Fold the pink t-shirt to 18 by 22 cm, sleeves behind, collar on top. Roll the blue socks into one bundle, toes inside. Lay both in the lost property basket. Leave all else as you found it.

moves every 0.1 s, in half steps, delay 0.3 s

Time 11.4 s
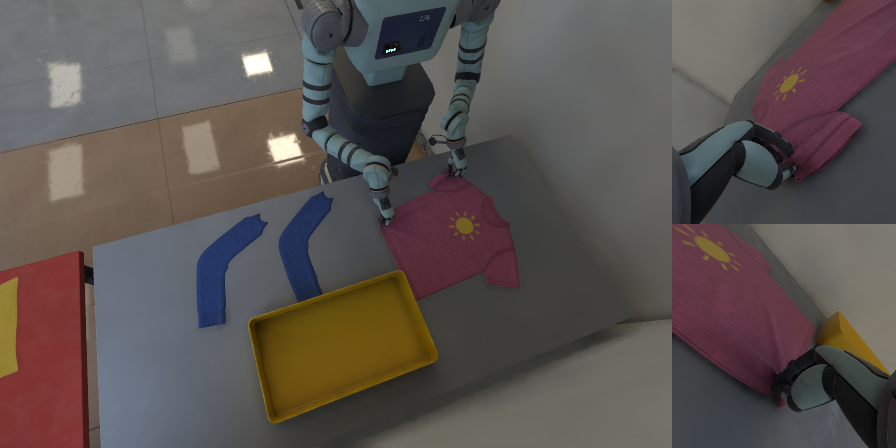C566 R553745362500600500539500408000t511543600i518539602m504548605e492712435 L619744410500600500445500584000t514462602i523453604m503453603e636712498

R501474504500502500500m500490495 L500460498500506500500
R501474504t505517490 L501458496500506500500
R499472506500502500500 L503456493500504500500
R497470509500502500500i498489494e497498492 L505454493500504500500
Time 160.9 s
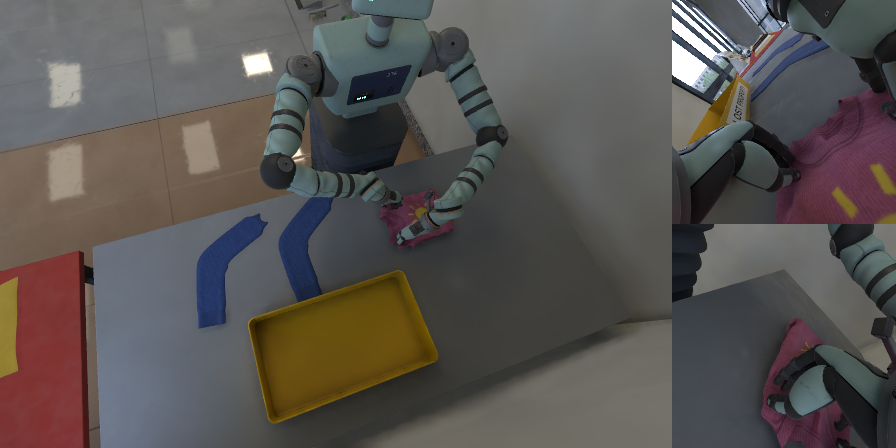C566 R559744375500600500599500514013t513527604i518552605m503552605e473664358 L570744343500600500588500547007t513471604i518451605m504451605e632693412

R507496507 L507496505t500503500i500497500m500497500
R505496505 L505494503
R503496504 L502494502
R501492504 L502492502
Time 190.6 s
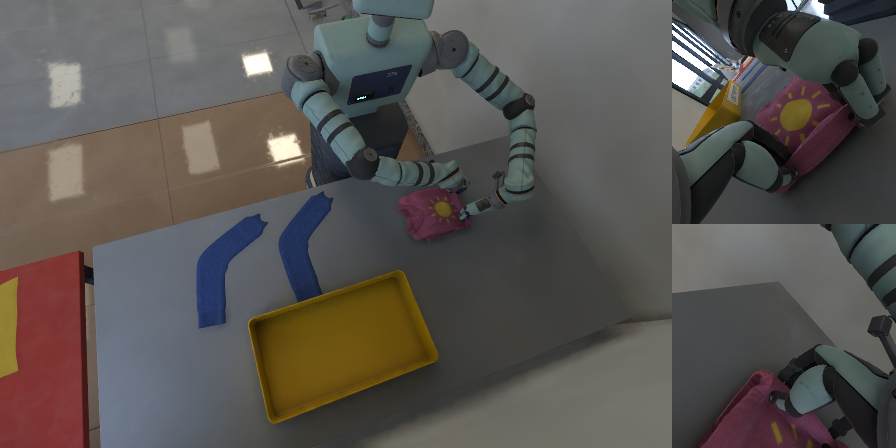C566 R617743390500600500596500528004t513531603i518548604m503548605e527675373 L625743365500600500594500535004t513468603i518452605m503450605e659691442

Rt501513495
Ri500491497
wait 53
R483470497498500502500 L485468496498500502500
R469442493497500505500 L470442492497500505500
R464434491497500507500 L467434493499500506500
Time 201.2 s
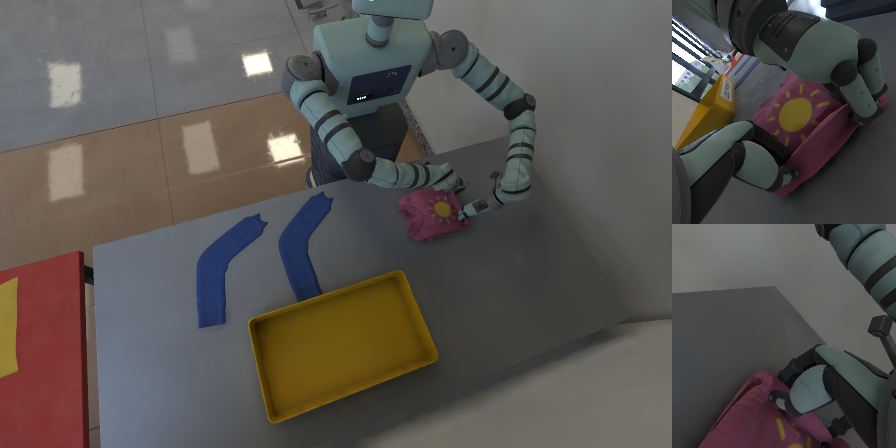C566 R616743389506600502596493528005t513531604i518548605m504549605e524675371 L624743365507600502593492535005t513469604i517452605m503451604e659690440

R500496502t500488500i500507500m500507500 Lt500508500i501490500m500489500
Rt500492500i500502500m500501500 L498496502t500501500i501494500m500495500
R498496502t500487500i500507500m500507500 L500496502t500506499i500489499m500490499
R498496502t500488499i500507500m500506500 L500496502t500506500i500489499m500490500
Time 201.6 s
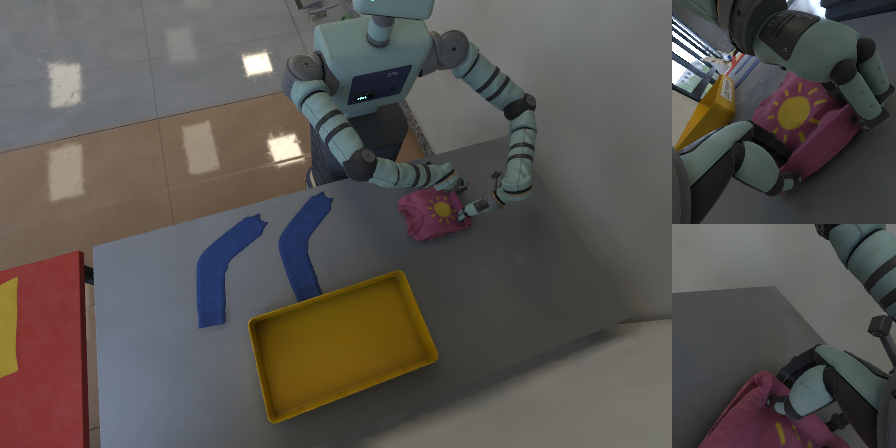C566 R617743389506600502596493528019t513524604i518556606m503556605e524675371 L625743365507600502593493535020t513477605i518444606m503444605e659690440

Rt500489499i500506500m500506500 L498496502m500490500
Li500494500
R496496503
Rt500500501 Li499500500m500499500
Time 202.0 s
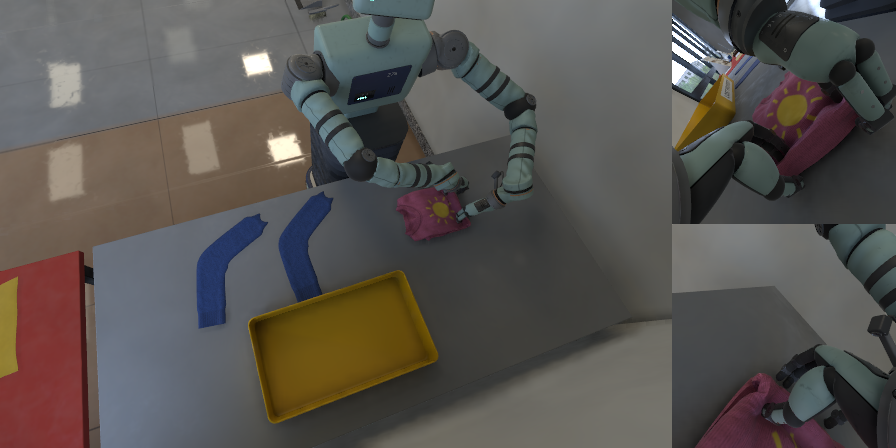C566 R617743389506600502596494528035t513513604i518561605m503561605e525675371 L626743365507600502593493535034t513482604i518435605m503435605e659690440

Rt500502501 Li499502500m500501500
Rt500503501 Li499503501m500503501
Rt500504501 Li500504501m500503501
Rt500504501 Li500504501m500504501
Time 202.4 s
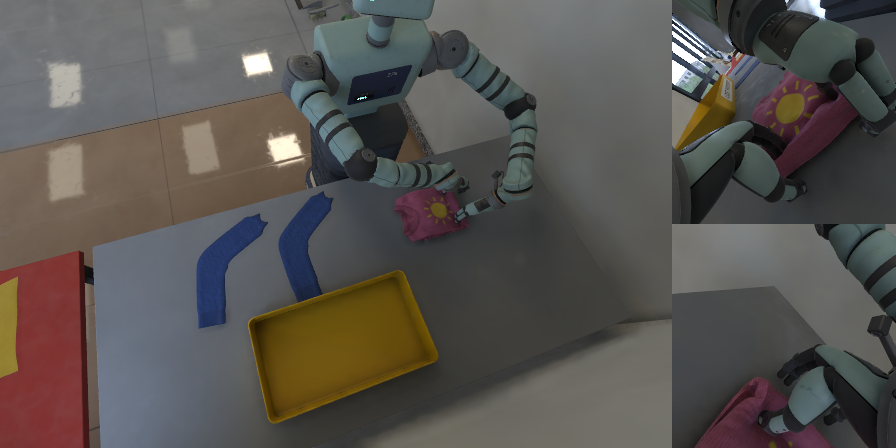C566 R617743389506600502596493528044t512508604i518564605m503564605e525675371 L626743365507600502593493535043t513485605i518430605m503430605e659690441

Rt500505500 Li500504500
R498496502 L498496502m500503500
R498490502t501504500 L498490502498500502500i500502500
R498482502498502502500 L498482502499498504500i500502500m500502499
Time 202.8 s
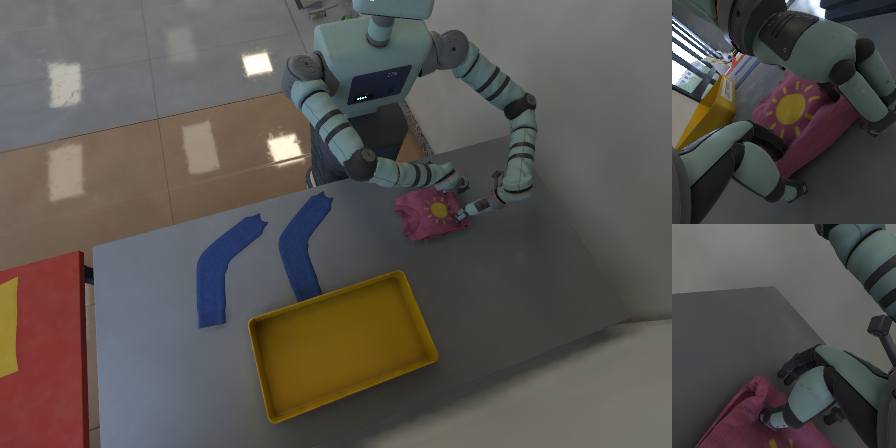C566 R617743389506600502596494528040t512511605i518564605m503564605e525675371 L625743365507600502593493535039t513486605i517434606m503434606e659690440

R496470503499504504500 L498470502499498504500i500501500
R494460501499502504500 L498460502499498504500m500500499
R494456501499502504500t500499500 L498456502499498504500i500499500m500499500
R494454501499502504500 L498456500498498502500
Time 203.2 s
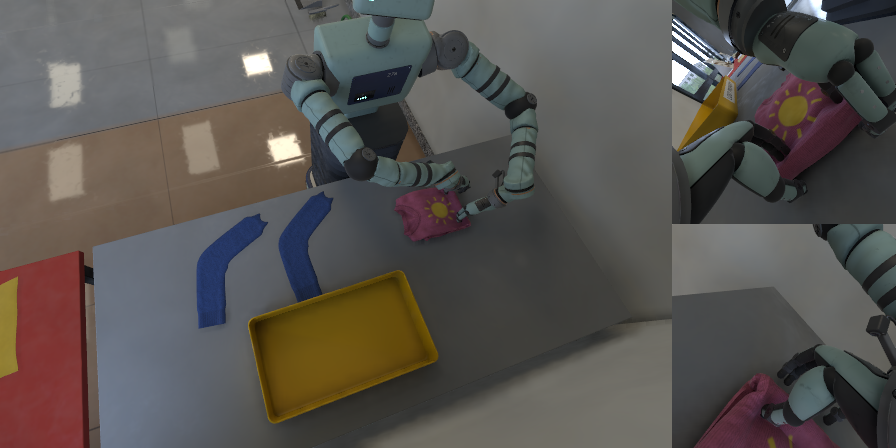C566 R617741389505600501596495527036t513515605i518564605m503564605e525671371 L625741365505600502593495536036t513486605i517436605m503436605e660688441

R494458501499502504500 L498458502499498504500
R494464501499504504500 L496460503499496504500
R492468499500510502500 L498466502498490502500
R488472498500518500500 L498472502500484500500
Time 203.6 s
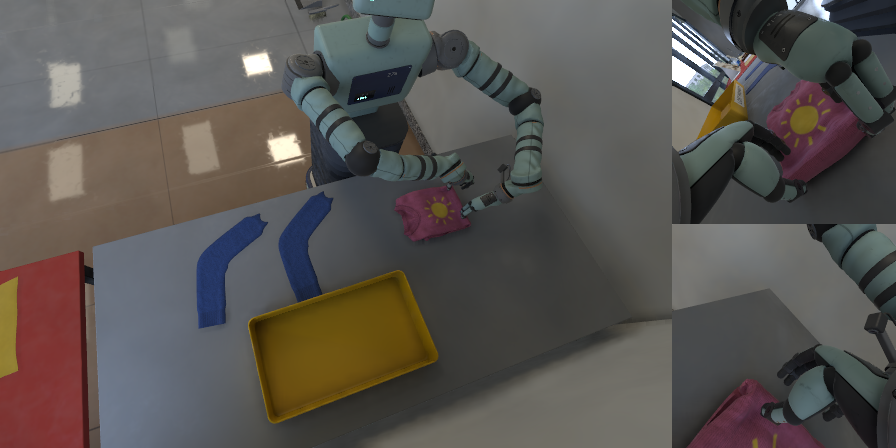C566 R616731389502600500597498526037t513515605i518564605m503564605e525664370 L626732365502600500593498537037t513485605i517436605m503436605e662684443

R481474497500522500500e494452499 L499474504500482500500
R477474495500520500500e492452499 L501474506500480500500
R472476492500520500500 L501474508500480500500
R466476491500522500500 L503474508500480500500
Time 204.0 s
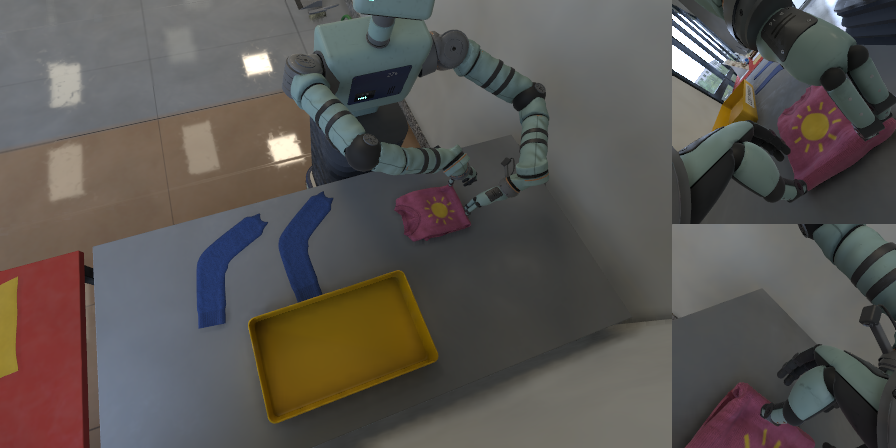C566 R615725388500600500599500516037t513515605i518564605m503564605e524655370 L626725365500600500589500545037t513485605i517436605m503436605e664681445

R460476488500522500500 L503476508500482500500
R457478486500522500500 L503476508500482500500
R453478485500520502500 L505476509500480500500e509476517
R449478484500520502500 L506476511500480500500
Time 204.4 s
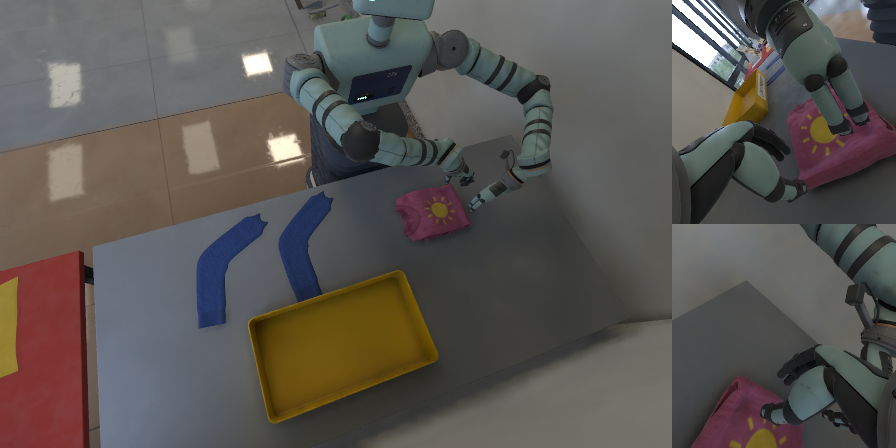C566 R609721386501600500600499500037t513515605i518564605m503564605e519645369 L627720367500600500581500558037t513485605i517436605m503436605e666677449

R443480483500522500500 L508476511500482500500
R438480479500522500500 L508476511500482500500
R434480478500520502500 L510478513500480500500
R432482476500520502500 L510480515500480500500
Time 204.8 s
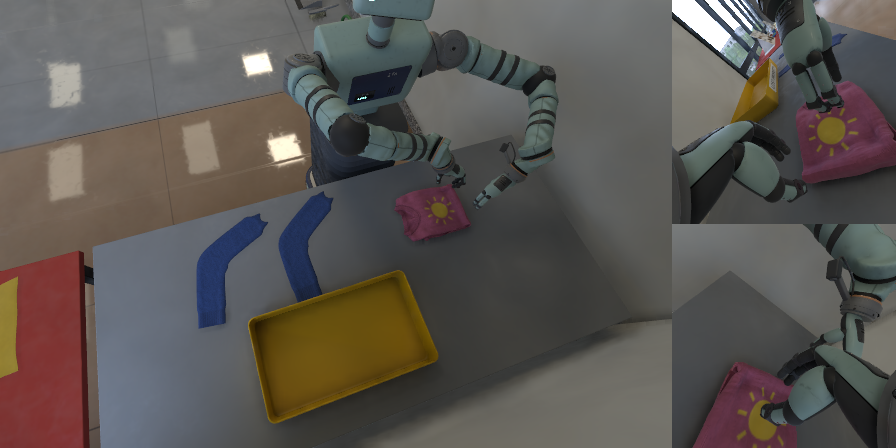C566 R600717383500600500599500486037t513515605i518564605m503564605e513640367 L628717368501600500573500568037t513485605i517436605m503436605e667673452

R427484475500522500500 L510480515500482500500
R423484475500522500500 L510480515500482500500
R419484472500520502500e431482499 L511482517500480500500
R417486470500520502500e428480503 L513484516500480500500
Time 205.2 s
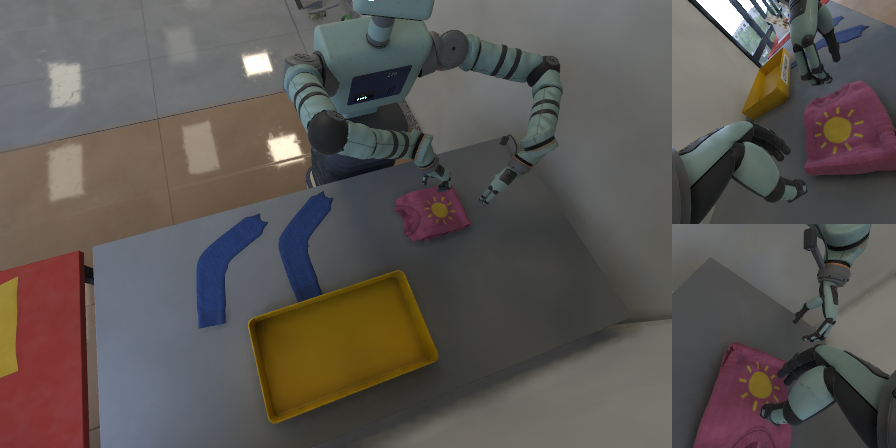C566 R584713377501600500595499468037t513515605i518564605m503564605e496635364 L631712371500600500561500579037t513485605i517436605m503436605e669667459

R412488469500522502500e422484506 L515484516500482500500
R410490467500522502500 L513486518500482500500
R408490466500520502500 L515486518500480500500
R403492464500520502500 L515488518500480500500
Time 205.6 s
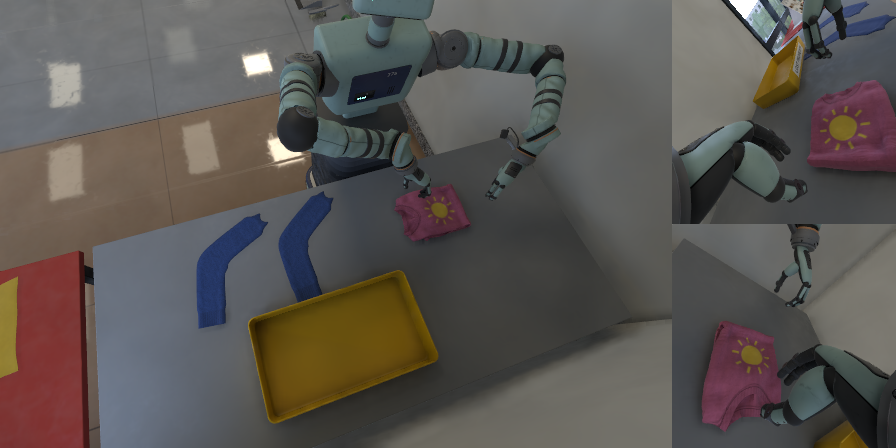C566 R567710370501600500588499453037t513515605i518564605m503564605e479631364 L634709374500600500548500587037t513485605i517436605m503436605e670663464

R399494463500522500500 L515490518502482500500
R404496466500520500500 L515492518502484500500
R440496479500512502500 L508494513500488500500
R479498493
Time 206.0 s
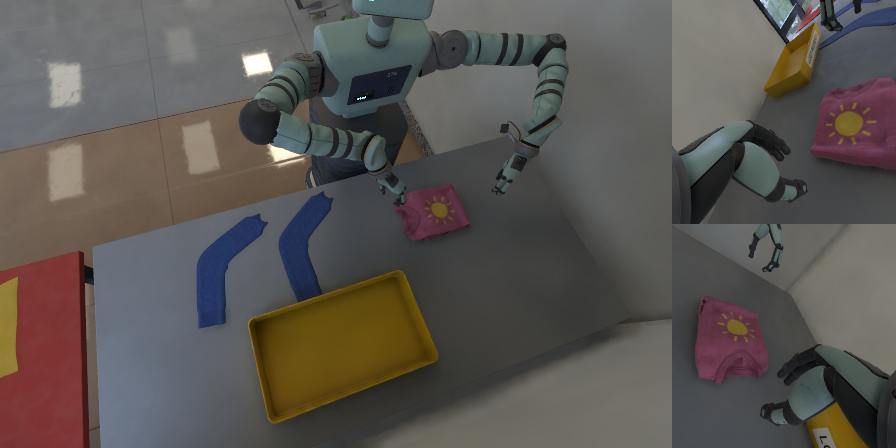C566 R546708363501600500580499440037t513515605i518564605m503564605e458631369 L638706378500600500535500594037t513485605i517436605m503436605e670658470

hold
L502498500
R500496502
hold
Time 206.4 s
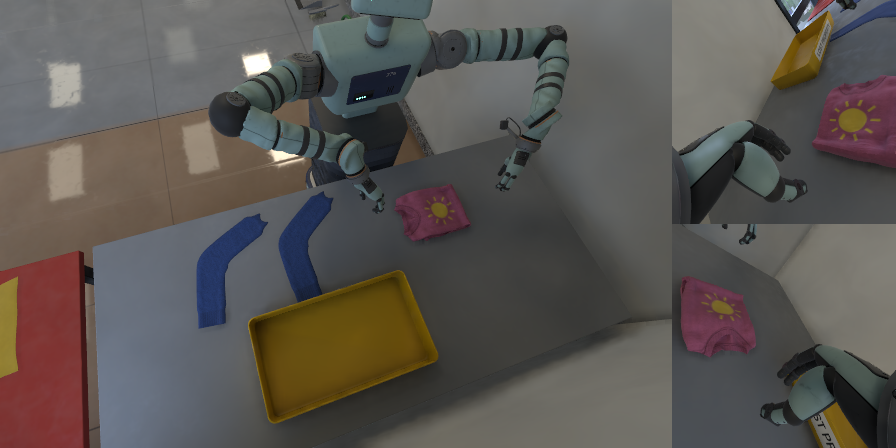C566 R536708359501600500575500434037t513515605i518564605m503564605e451632372 L640706380500600500528500596037t513485605i517436605m503436605e669656472

hold
L496494503
hold
hold
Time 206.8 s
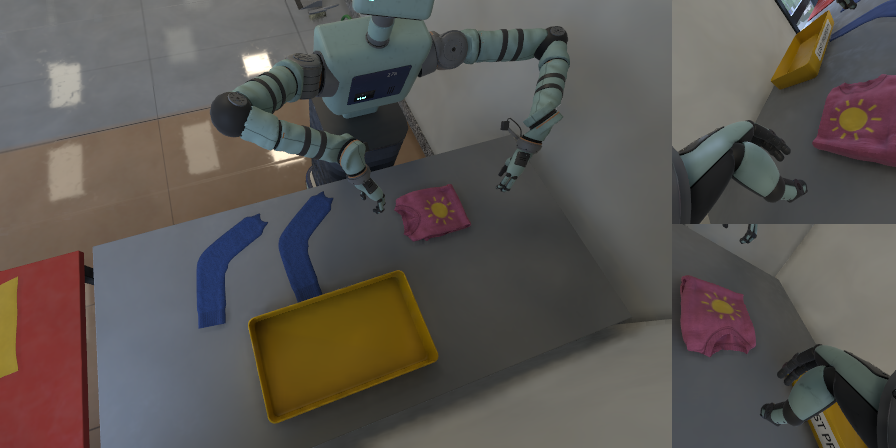C566 R536708359500600500575500434037t513515605i518564605m503564605e451632372 L640706380500600500528500596037t513485605i517436605m503436605e669656472

L498498502
hold
R515502494t500498500i500502500m500502500e523496490 L488502500500506500500
R548508481498496498500 L469508497500516500500
R571512475498492498500t500496500i500503500m500503500 L458516492500522500500
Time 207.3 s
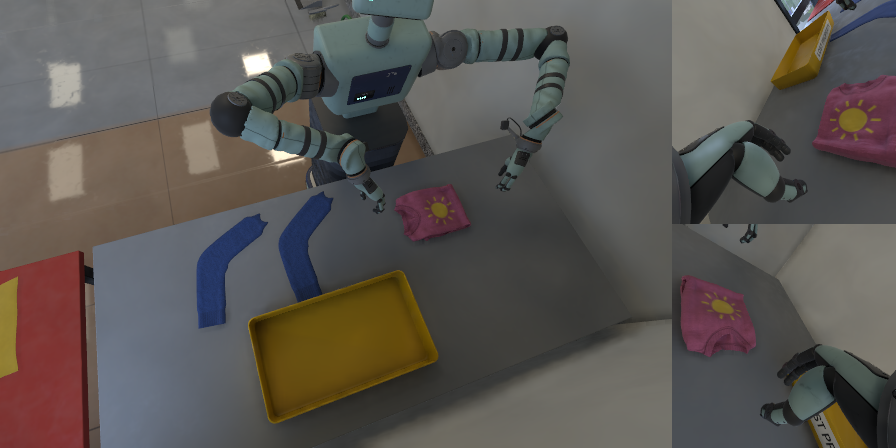C566 R536708359500600500575500434037t513515605i518564605m503564605e451632372 L640706380500600500529500596037t513485605i517436605m503436605e669656472

R575514472500490498500t500497500 L454518491498524500500
R571514473500492498500t500496500i500503500m500504500 L454518493498524500500
R567514477498492498500 L457518495498524500500
R566512480497492496500t500496500i500504500m500504500 L457516495498524502500
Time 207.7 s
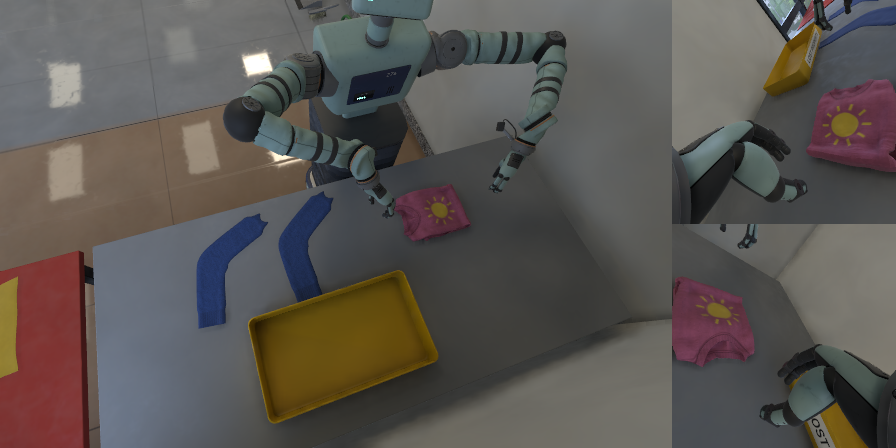C566 R547710354500600500577499437042t513512605i518567605m503567605e464633366 L633709378500600500540500592037t513485605i517436605m503436605e670661467

R563514478497492496500 L459518494500524502500
R561514478497492496500t500496500i500504500m500503500 L463518494500524500500
R560514481499492496500e558518493 L465518493498524500500
R556514481500492498500t500496500i500504500m500504500 L465520495498524500500
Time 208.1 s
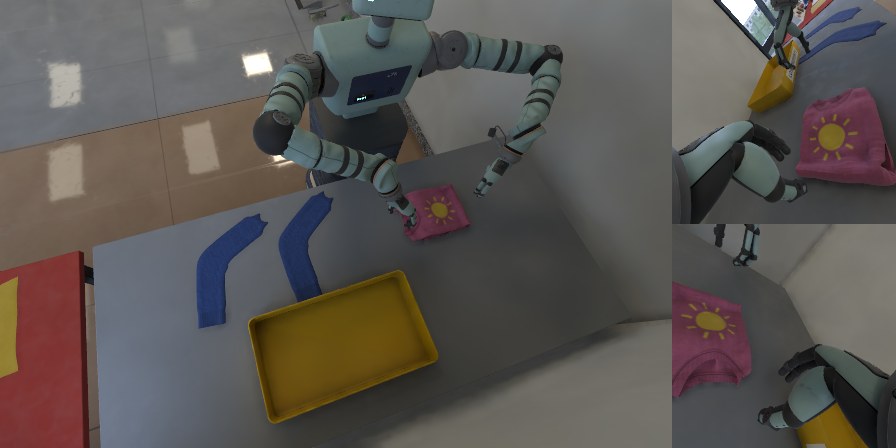C566 R562714349501600499581499441049t513509605i518570605m503570605e478637362 L624713377499600499556501583037t513485605i517436605m503436605e669667461

R554512484498492498500 L467520497500524500500
R550514484497492496500t500496500i500504500m500504500 L469520497500524502500
R548514484497490496500 L471520496498524502500
R545514487499492496500t500496500i500503500m500503500 L473520496498524500500
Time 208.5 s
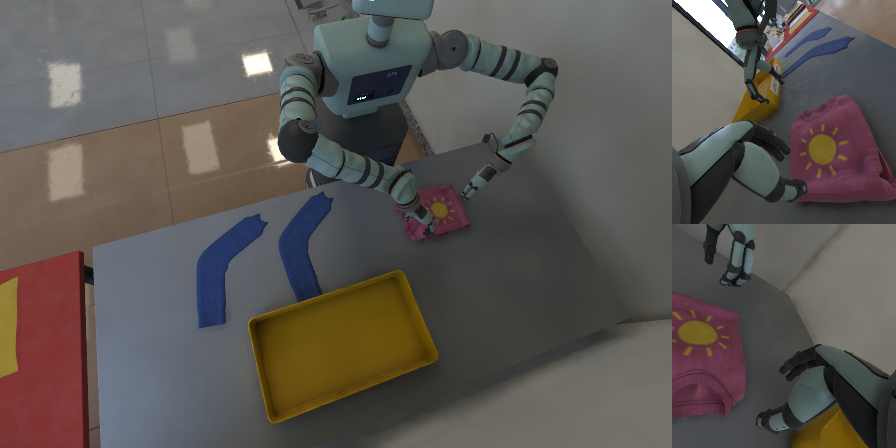C566 R576718344502600499584498446057t513505605i518574605m503574605e490640361 L616718375499600499571501571037t513485605i517436605m503436605e668673455

R543514489499492496500 L477520495498524500500
R539514490498492498500t500496500i500503500m501504500 L479520497500524500500
R535514491498492498500 L482520499500524500500
R533512491497492496500t500497500i500504500m500504500 L484520498498524500500
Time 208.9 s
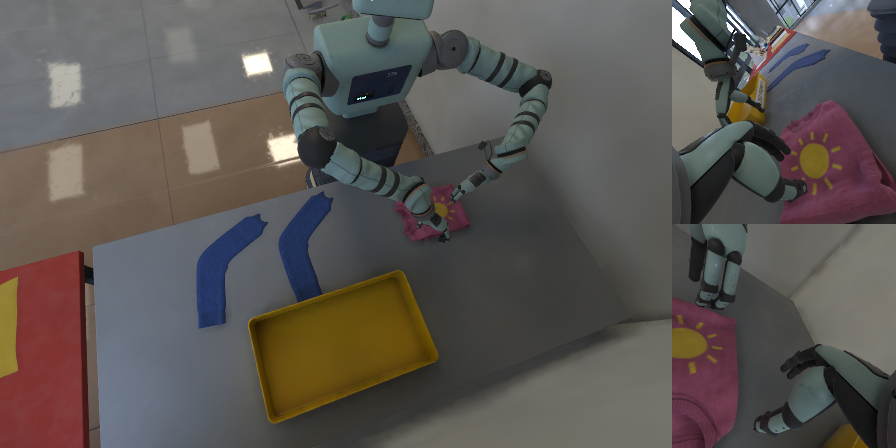C566 R587722341504600499588496452064t513501605i518577605m503577605e499646361 L611723374498600499583503556037t513485605i517436605m503436605e665679450

R529514491497492496500 L486522498498524500500
R525514494500492498500t500497500i500504500m500504500 L488522500500518500500
R523514494500492498500 L490524500
R522512497498492498500t500497500i500503500m500504500 L492528499
